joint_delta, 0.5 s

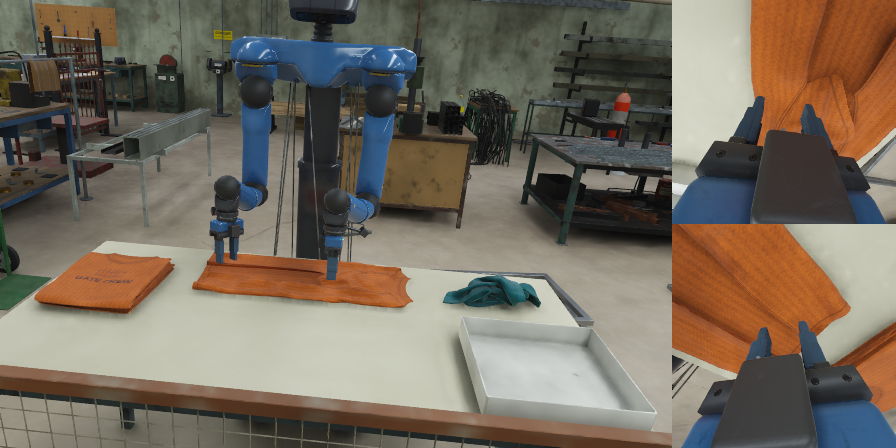R joints 3 -3 120 1 -110 -54, 419 -229 76, 10 0 -99, 78 -62 8, 41. L joints -17 4 111 -2 -110 -74, 451 107 73, 10 0 -100, -100 0 -10, 54. Torso joints 690. Base. Camera 1822 178 736, -94 -5 -35, -7 100 6

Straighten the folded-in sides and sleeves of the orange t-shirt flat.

R547461539503501592500 L411534451500503590492 B500500500
